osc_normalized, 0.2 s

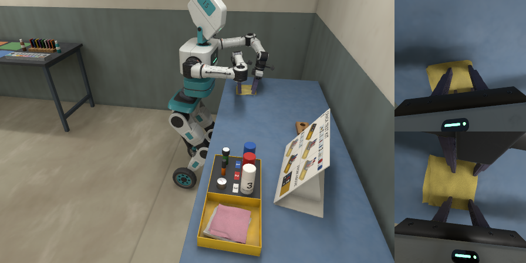R 327 59 18, 14 3 -99, 18 -98 0, 50. L 421 77 19, -15 -3 -99, 18 -98 0, 50. Base. Camera 562 -1737 888, -25 78 -57, 96 29 -1

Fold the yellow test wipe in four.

[0.000, -0.001, -0.025, 0.000, 0.000, 0.000, 0.21, -0.002, 0.000, -0.017, 0.000, 0.000, 0.000, 0.22, 0.000, 0.000, 0.000]
